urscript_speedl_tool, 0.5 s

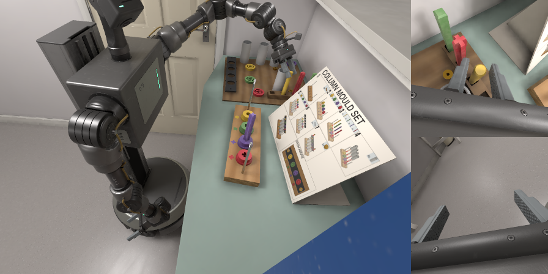R -374 1120 347, -81 37 -46, -32 39 87, 110. L 411 482 843, 45 71 -55, -77 0 -63, 35. Base. Camera 1487, 2 74 67, 100 -2 0

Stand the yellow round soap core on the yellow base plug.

speedl(in_tool([0.000, 0.000, 0.000, 0.00, 0.00, 0.00]), a=5) # right
rq_move(0) # right
speedl(in_tool([-0.007, -0.001, 0.007, 0.00, 0.00, 0.00]), a=5) # left
rq_move(174) # left
set_base([0.000, 0.000, 0.000])
